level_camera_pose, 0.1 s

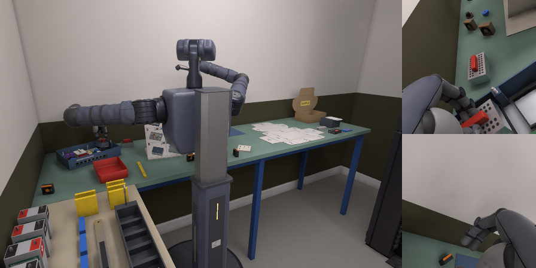R -75 219 1583, 0 100 0, -18 0 98, 29, tips 15 25 124, 24 69 125, 7 69 125, -10 40 66, -21 39 60. L -608 469 1345, 6 100 -2, -69 3 -72, 7, tips 16 -36 124, 23 -58 125, 7 -58 125, -10 -42 56, -22 -42 51. Base. Camera 547, 0 31 95, 100 -1 0
R481555646500600500482500598029t500500500i500500500m500500500r500500500l500500500 L348617586506600498431503428007t500500500i500500500m500500500r500500500l500500500 B500500500

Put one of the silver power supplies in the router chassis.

Ri501500499 L348617586506600498430502428000t502479492i499509497m499511495l501501501
